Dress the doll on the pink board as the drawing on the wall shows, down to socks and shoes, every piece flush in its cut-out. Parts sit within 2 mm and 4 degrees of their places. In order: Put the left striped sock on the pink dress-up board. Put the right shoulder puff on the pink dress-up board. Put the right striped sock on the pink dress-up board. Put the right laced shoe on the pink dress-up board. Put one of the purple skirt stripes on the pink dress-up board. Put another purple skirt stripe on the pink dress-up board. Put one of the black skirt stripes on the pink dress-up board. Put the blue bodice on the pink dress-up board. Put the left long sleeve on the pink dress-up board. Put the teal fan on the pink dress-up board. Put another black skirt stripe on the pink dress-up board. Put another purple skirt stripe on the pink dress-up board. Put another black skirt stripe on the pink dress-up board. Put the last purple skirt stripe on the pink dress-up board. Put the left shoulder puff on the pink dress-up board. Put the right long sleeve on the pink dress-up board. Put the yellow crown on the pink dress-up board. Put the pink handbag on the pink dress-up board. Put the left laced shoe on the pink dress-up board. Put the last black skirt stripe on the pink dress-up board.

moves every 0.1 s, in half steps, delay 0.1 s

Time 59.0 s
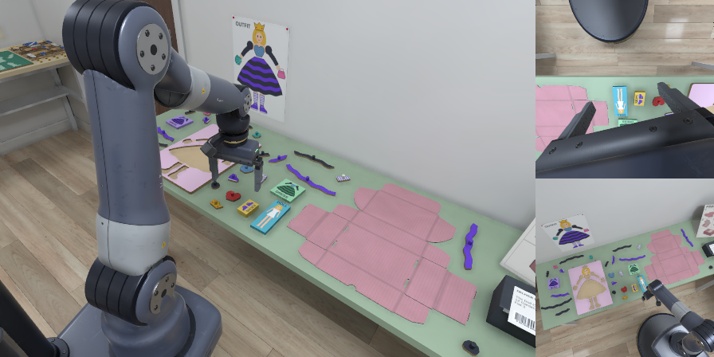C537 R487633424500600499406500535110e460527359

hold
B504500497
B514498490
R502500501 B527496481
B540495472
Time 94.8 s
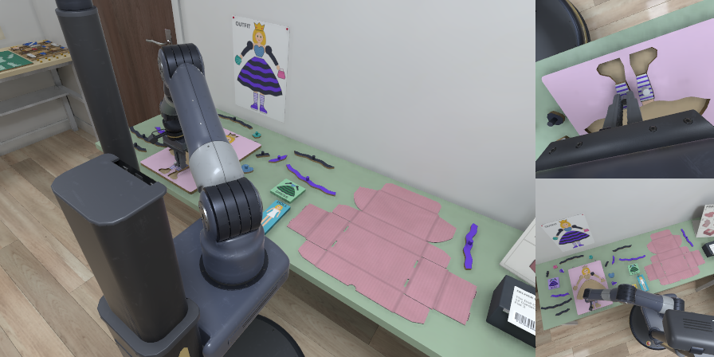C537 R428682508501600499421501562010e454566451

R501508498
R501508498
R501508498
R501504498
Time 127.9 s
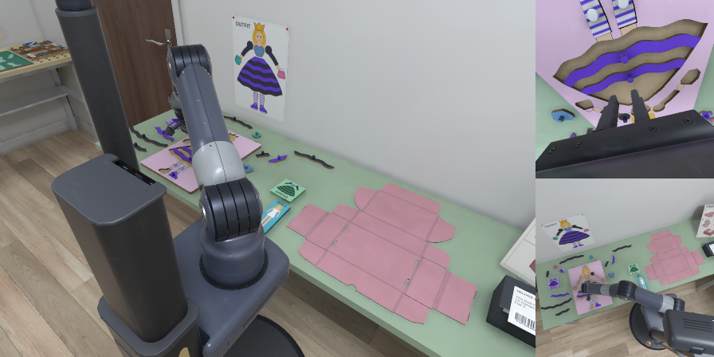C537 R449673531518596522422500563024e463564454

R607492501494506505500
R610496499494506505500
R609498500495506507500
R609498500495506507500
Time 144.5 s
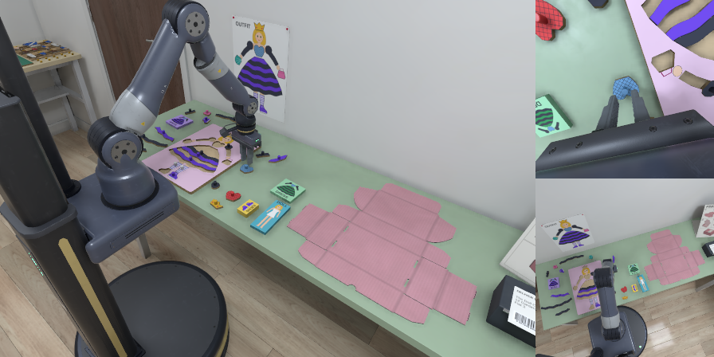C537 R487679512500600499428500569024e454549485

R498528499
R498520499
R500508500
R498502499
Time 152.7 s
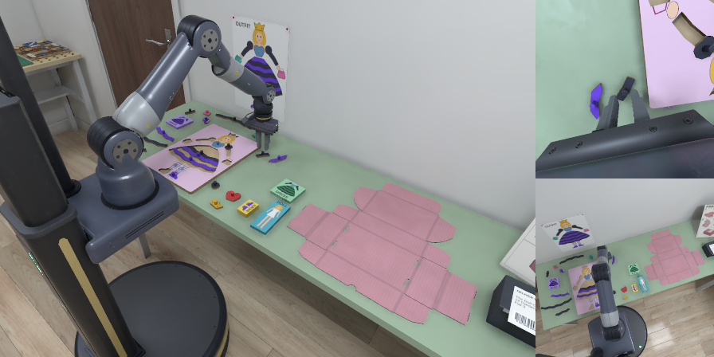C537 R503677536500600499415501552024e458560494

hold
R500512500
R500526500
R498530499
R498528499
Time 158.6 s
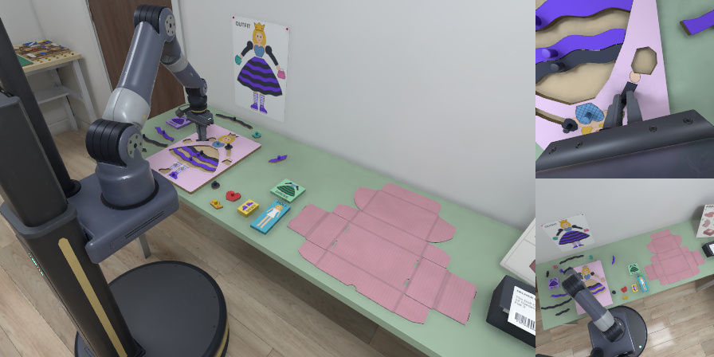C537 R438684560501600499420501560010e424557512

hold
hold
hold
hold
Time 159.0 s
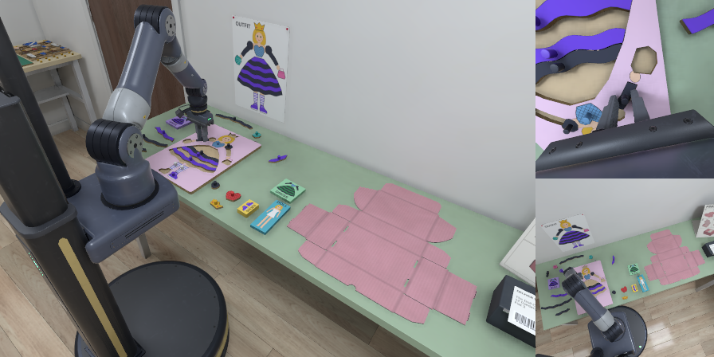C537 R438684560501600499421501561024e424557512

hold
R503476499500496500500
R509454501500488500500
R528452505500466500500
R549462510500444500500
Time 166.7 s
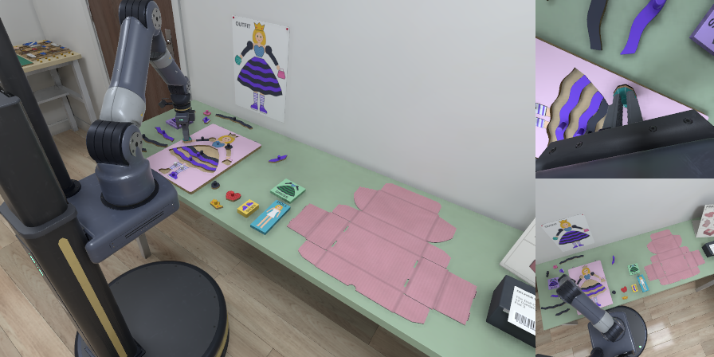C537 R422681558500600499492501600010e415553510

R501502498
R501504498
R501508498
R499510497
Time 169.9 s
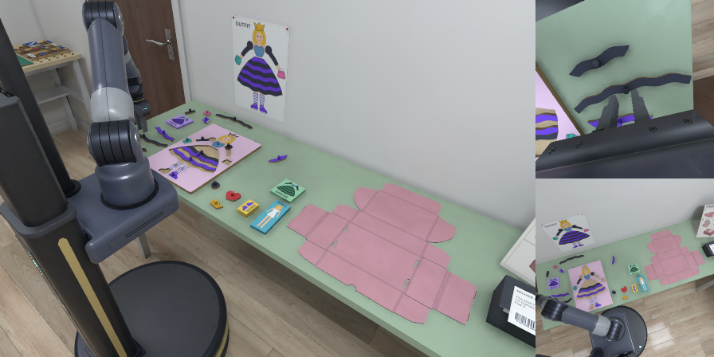C537 R374677565501600499421502561024e388555511

R501498498501500503500
hold
hold
R500512500
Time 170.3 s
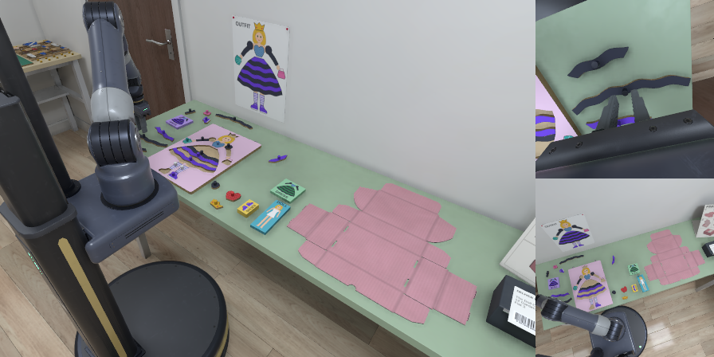C537 R374677565500600499421501561024e388555511

R503526499
R501530498
R501526498
R501518498
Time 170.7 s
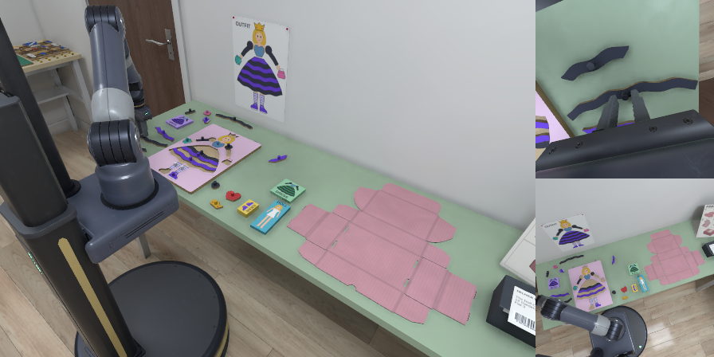C537 R374683566500600499421501561024e388559514

R501510498
hold
hold
R501498498500500500476
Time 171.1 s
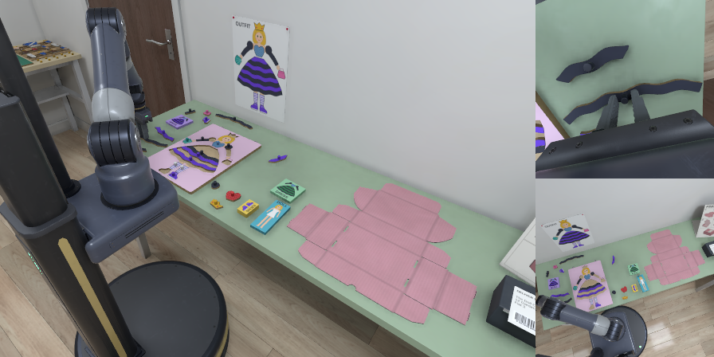C537 R375685566500600499421501561024e387560514

hold
hold
hold
hold
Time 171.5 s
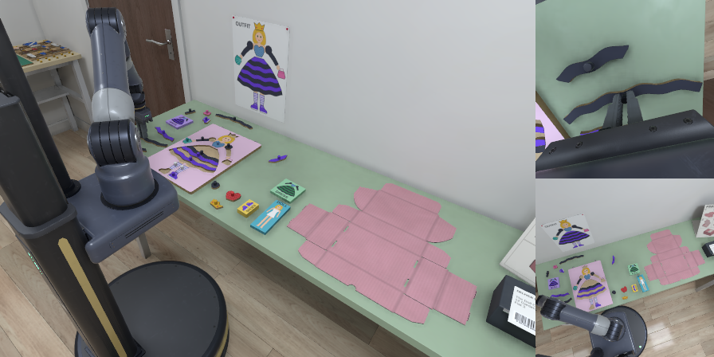C537 R375685566500600499421501561010e387560514

hold
R499478497
R503456495
R519446484
R535452471
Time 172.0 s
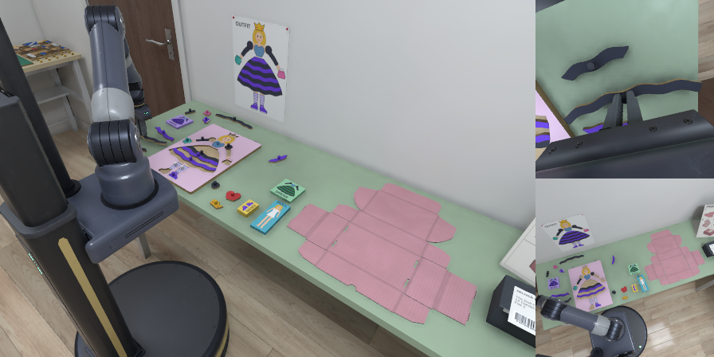C537 R375679565500600499421500561010e389555511

R553464454
R569476443
R575490437
R579496435
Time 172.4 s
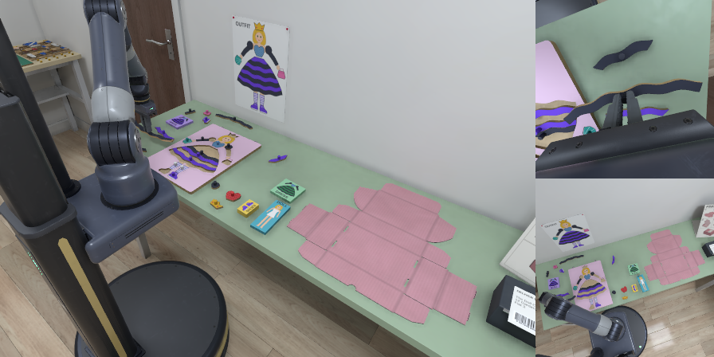C537 R387672555499600499421500561010e397546503

R580500434
R580498434501500498500
R580498434
R577498434
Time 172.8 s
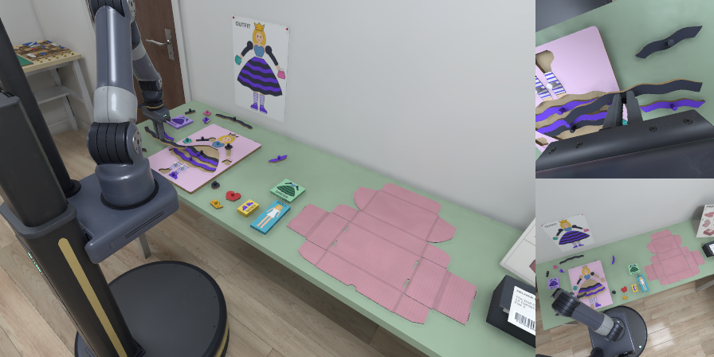C537 R404672540499600500421500561010e406540496

R576500436
R575500437
R569504443
R559508451
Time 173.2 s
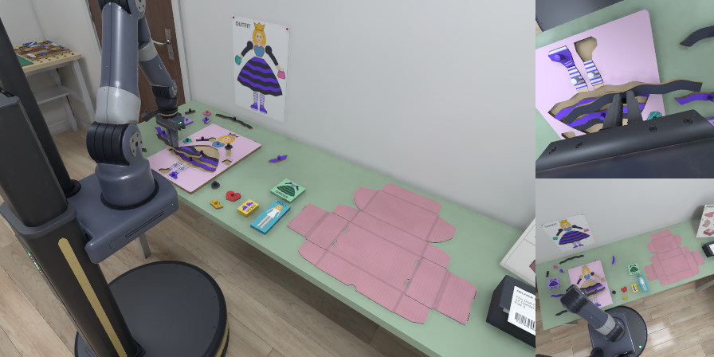C537 R420672527499600500421500561010e415537491

R547518460
R538526470
R521532483
R506532495
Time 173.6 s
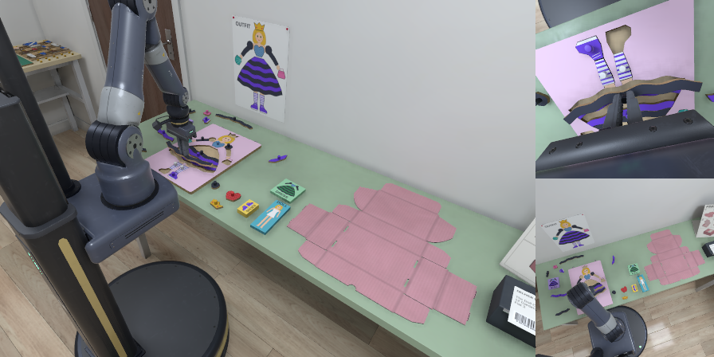C537 R430677519499600499421500561010e421539492

R500520500
R500506500
hold
hold
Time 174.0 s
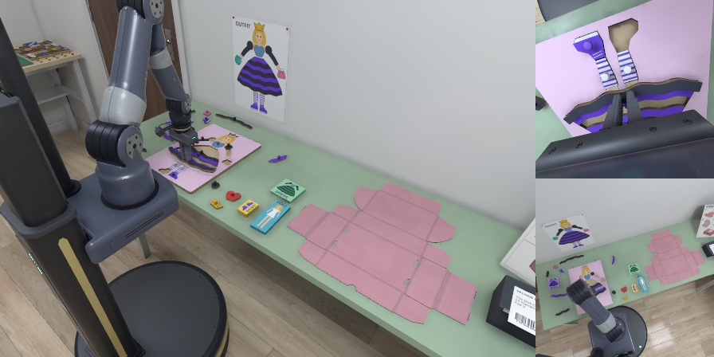C537 R430681519500600499421500561010e422541495

R501500498
R501504498499500502500
R499506497
R499508497
R499510497
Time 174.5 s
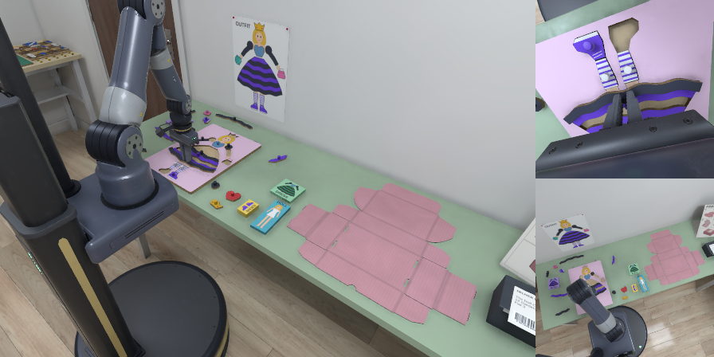C537 R430682519499600499421500561010e423542496

R501510498
hold
hold
hold
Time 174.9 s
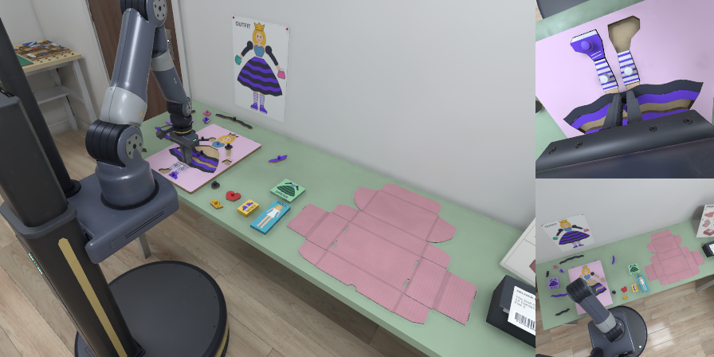C537 R430683519499600499421500561010e423543497

R498500499500500500514
hold
hold
R501498498
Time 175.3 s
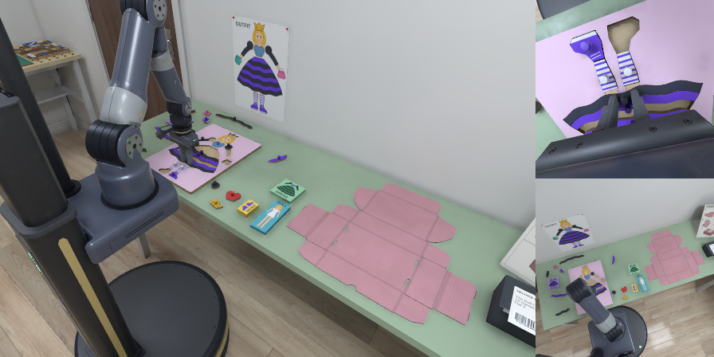C537 R430683519499600499421500561024e423543498

hold
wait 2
R499478502
R494456508
R481452528500502500500
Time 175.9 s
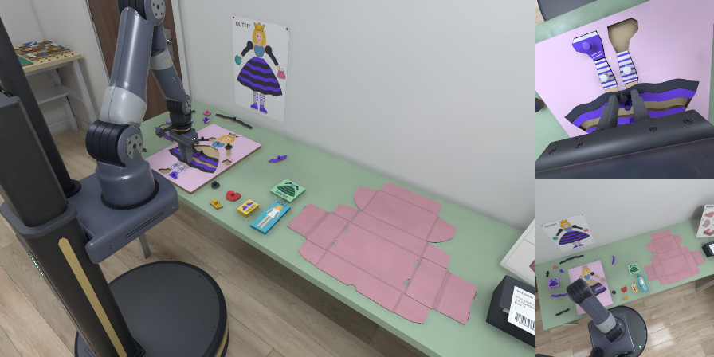C537 R429679520499600499421500561024e421540494

R467462548500506500500
R453474567500508500500
R445486579500508500500
R442496584500508500500
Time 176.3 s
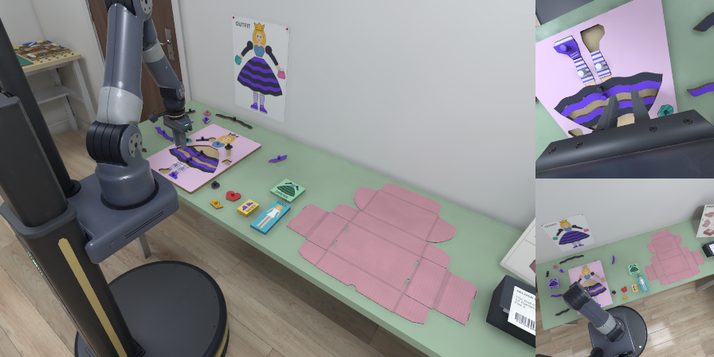C537 R420673533500600498424501565024e414539495

R440498587502508501500
R440498590502508501500
R441498588502508501500
R443500582500508500500
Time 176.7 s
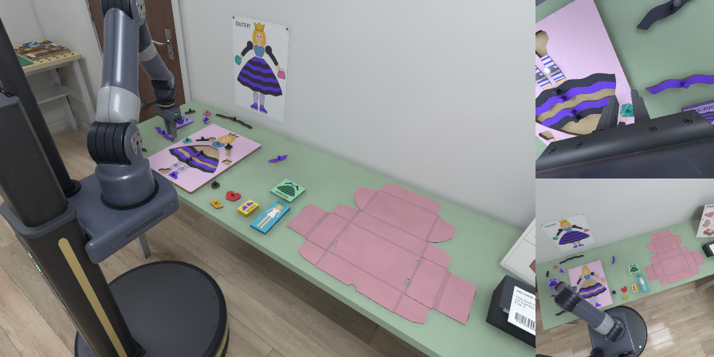C537 R407673553500600499428501569024e406546504

R445500579500508500500
R452502574502508501500
R458508564502508501500
R467518548
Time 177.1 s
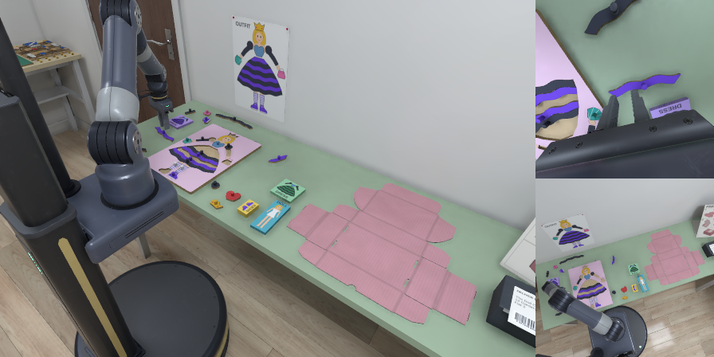C537 R397674570500600498432501574024e401554512

R476524535503502499500
R489516516
hold
hold
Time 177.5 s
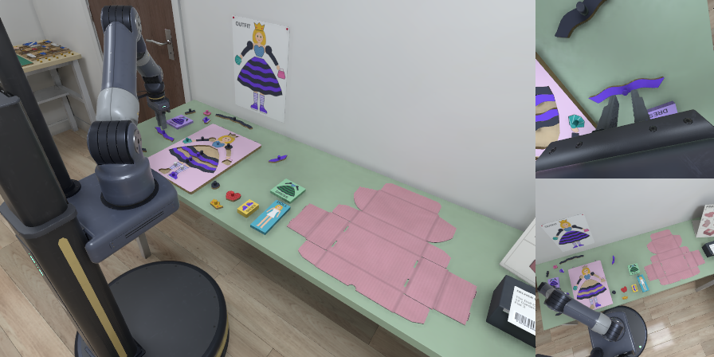C537 R393677575500600499433501574024e399558515

R501498498
R501502498
R499512497
R499524497
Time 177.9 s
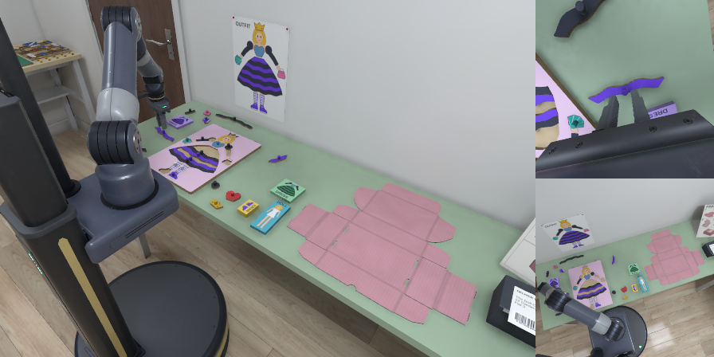C537 R393679574500600499433501574024e399559516

R500528500499500502500
R500526500
R501518498
R501510498
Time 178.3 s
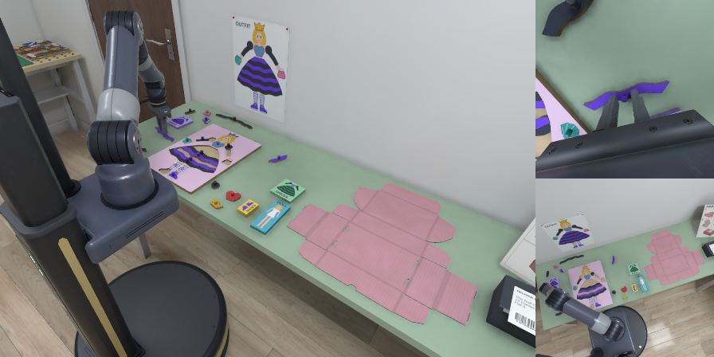C537 R393684575499600499433501574024e398563518

hold
hold
R499498497501500498476
hold
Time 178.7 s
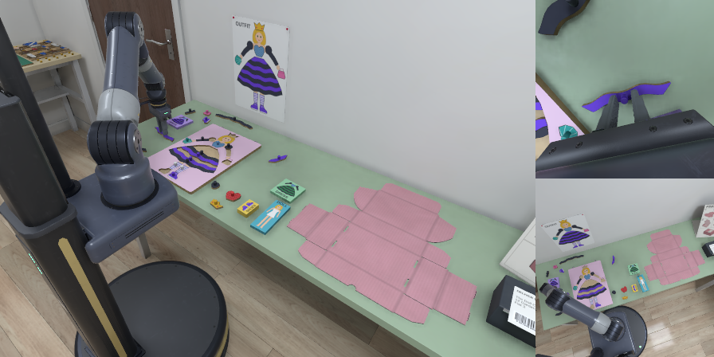C537 R393685575500600499433501574021e398563519

hold
hold
hold
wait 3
R501476498
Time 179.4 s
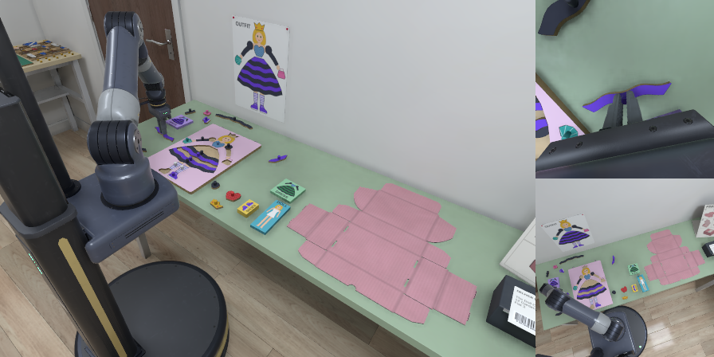C537 R393685575500600499433501574010e398563519

R505454496
R520448485
R538454470499496502500
R557466457499494502500
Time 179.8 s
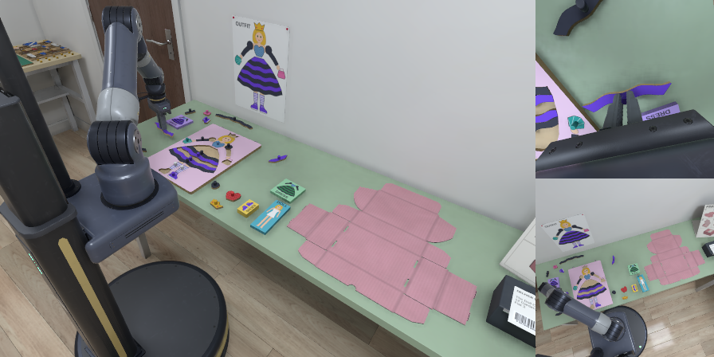C537 R396676573500600499433501574010e401556513

R574478446500492500500
R583490440501492498500
R585496440501492498500
R585498440498492499500
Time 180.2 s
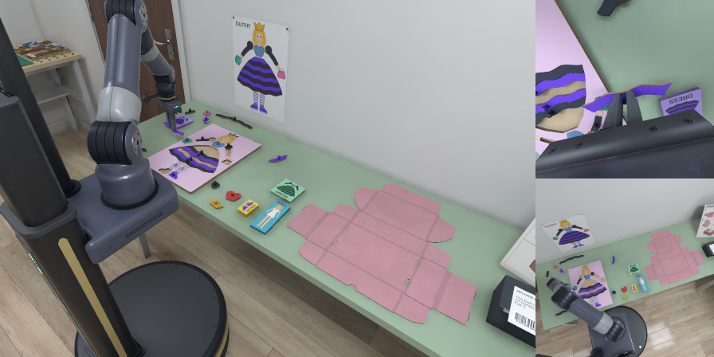C537 R412672561500600500429500570010e410548506

R583498440498490499500
R583500440500490500500
R580500441500492500500
R575502445499492497500
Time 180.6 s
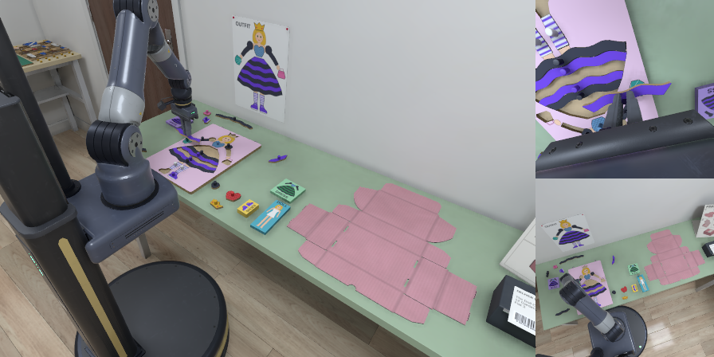C537 R430673548499600499424500565010e420544500

R563506454499494497500
R553518462500496500500
R539526471500496500500
R520532485
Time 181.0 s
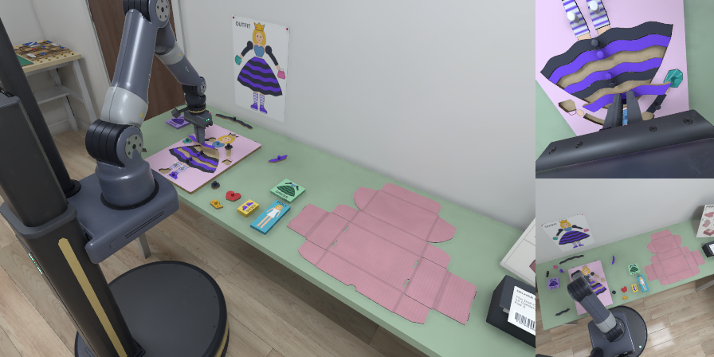C537 R443675539499600499421500562010e427545498

R506532495
R501520498
hold
hold
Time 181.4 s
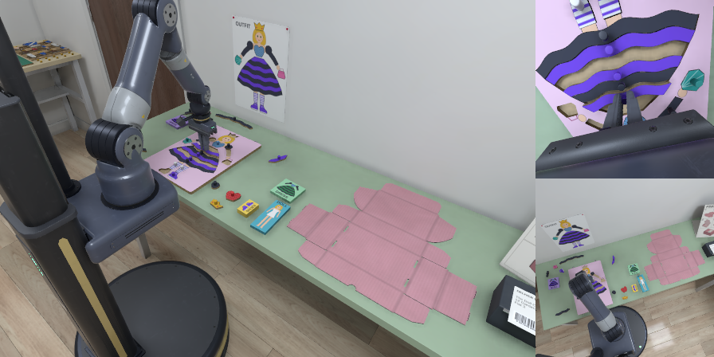C537 R444681538500600499421500561010e429548501

hold
R499500497
R499502497
R499504497
R499506497
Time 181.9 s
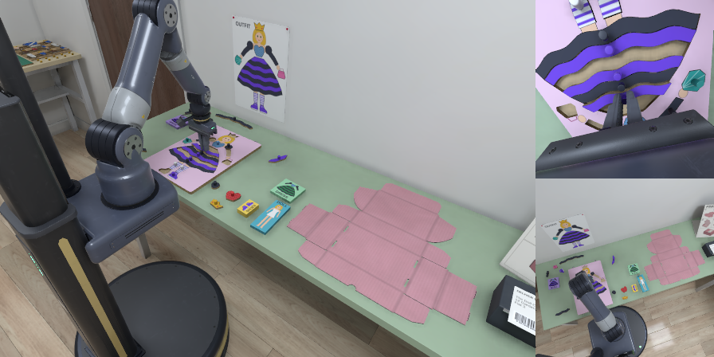C537 R444681537500600499421500561010e429548501

R498508499
R498508499
R501508498
R501504498
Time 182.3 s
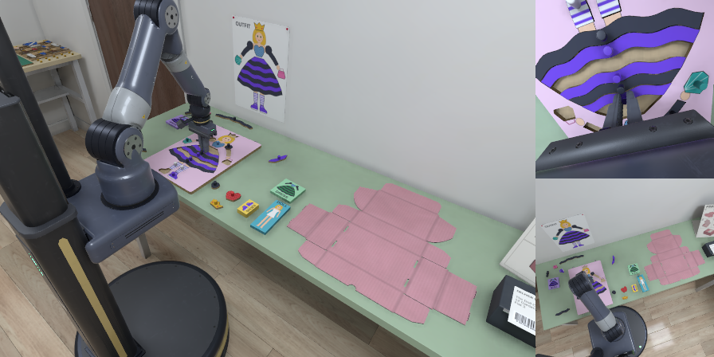C537 R444684537500600499421500561010e429549503

hold
hold
R501500498500500500514
hold
hold
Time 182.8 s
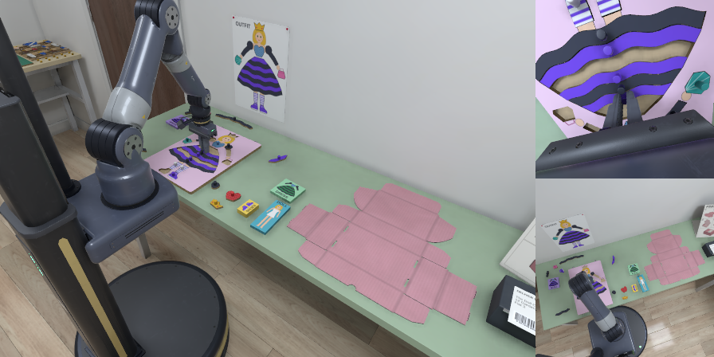C537 R444684537500600499421500561019e430549503

hold
hold
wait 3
R497478498
R491456499
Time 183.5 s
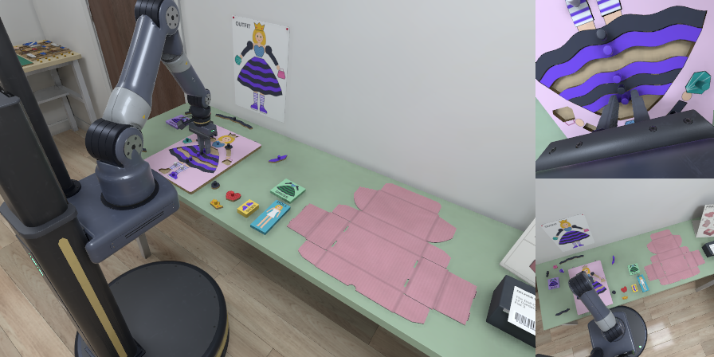C537 R444682537500600499421501561024e429548502

R469452503500498500500
R445460506
R424470508500496500500
R410480511
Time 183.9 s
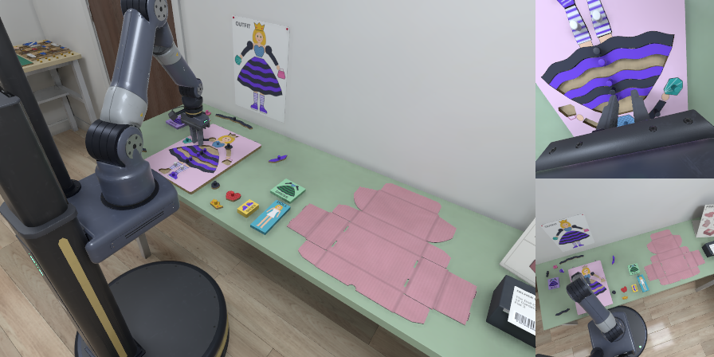C537 R434673539500600499420501560024e421542497

R400490511502496501500
R400496511502496501500
R400498511499496502500
R399500513499496502500
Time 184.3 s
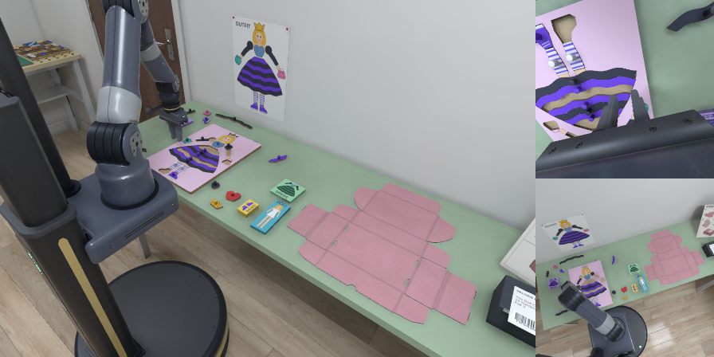C537 R412672542500600499418501557024e409541498

R399500513501494503500
R398500510
R403498511502496501500
R407500511500496500500
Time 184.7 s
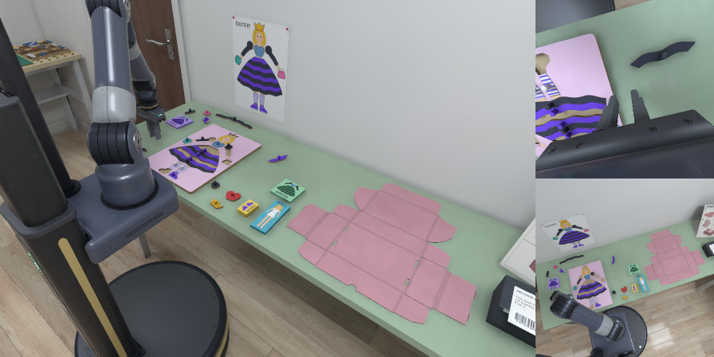C537 R390672545500600499416501554024e397543499

R416504510499496502500
R428510506501496503500
R445518506
R462524505
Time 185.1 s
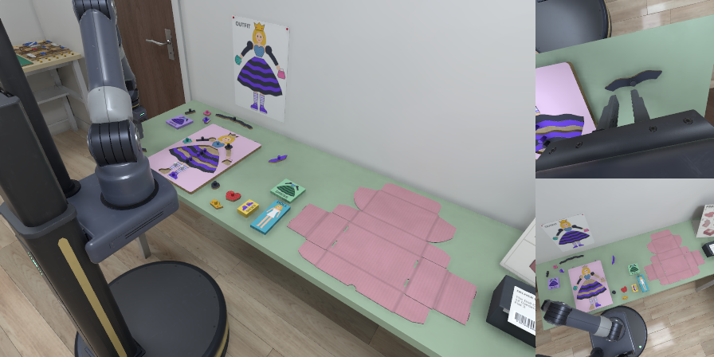C537 R374675547500600499415500552024e388546501

R482518502500498500500
hold
hold
hold
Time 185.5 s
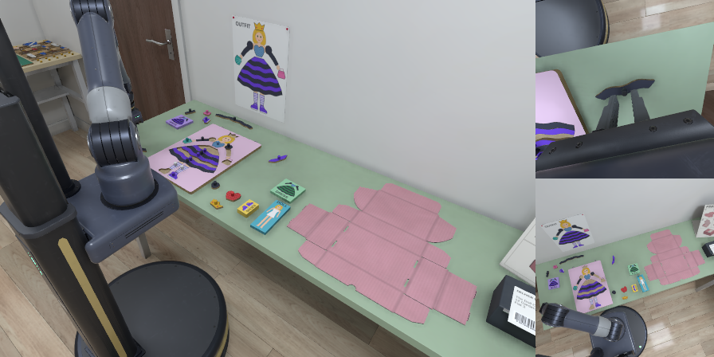C537 R371677548500600499414501551024e386548503

hold
R501512498
R501526498
R501530498
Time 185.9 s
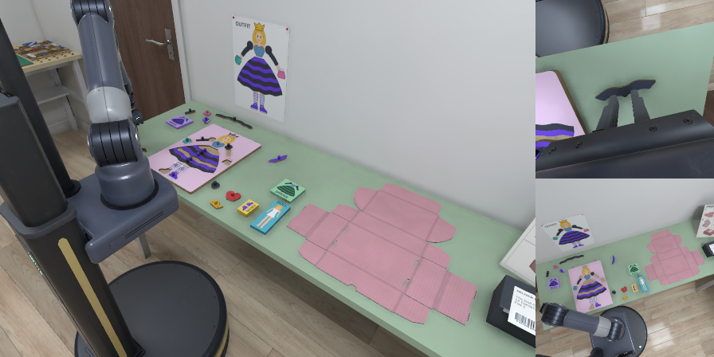C537 R371680548500600499414501551024e385550505

R501528498
R501518498
R500508500
R501504498
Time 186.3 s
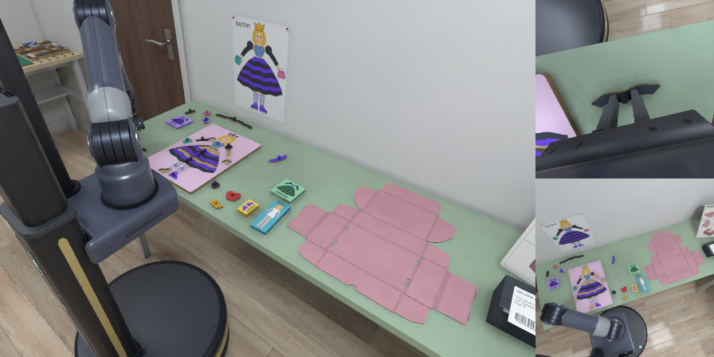C537 R371684548500600499414500551024e384553507

hold
R501498498
R501498498500500500476
R501498498
hold
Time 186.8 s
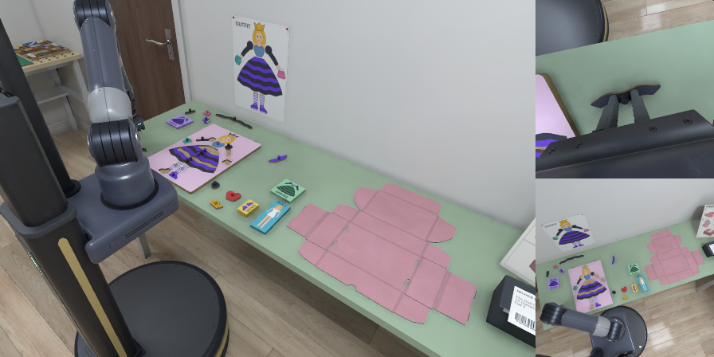C537 R371685548500600499414501551019e384553507

hold
hold
hold
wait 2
R501476498
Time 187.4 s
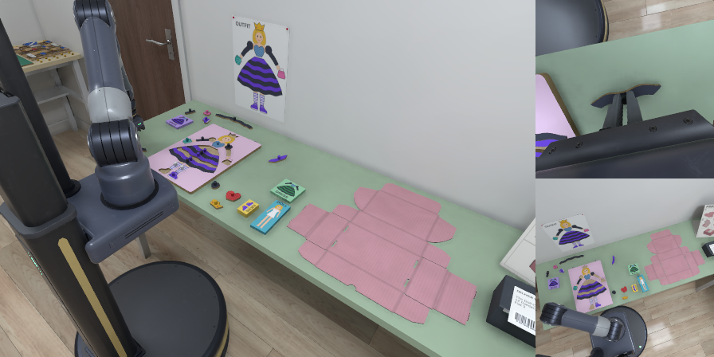C537 R371685548500600499414501551010e384553507

R506454499
R524448497500502500500
R549452495
R575464494500504500500
